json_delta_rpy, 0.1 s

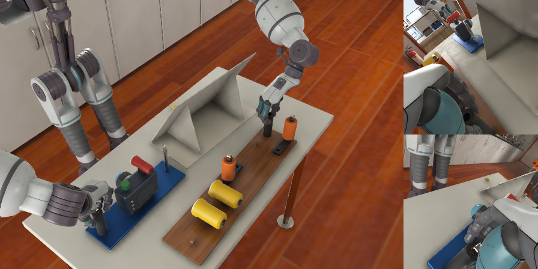R 481 -371 111, -3 2 -100, -34 94 2, 41, tips 21 28 153, 34 90 155, 9 88 154. L 663 301 109, 0 0 -100, 18 98 0, 20, tips 22 -38 153, 34 -79 155, 8 -79 154. Base. Camera 1124 -718 1080, -43 57 -70, 80 60 0

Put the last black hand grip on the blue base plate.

{"right": {"grip": 0.36, "thumb": {"thumb_x": 0.0, "thumb_y": 1.2, "thumb_z": 0.5}}, "left": {"grip": 0.04, "thumb": {"thumb_x": 0.4, "thumb_y": -3.8, "thumb_z": -1.0}, "index": {"index_x": -0.1, "index_y": 1.8, "index_z": -0.4}, "middle": {"middle_x": 0.4, "middle_y": 2.1, "middle_z": -0.3}}}
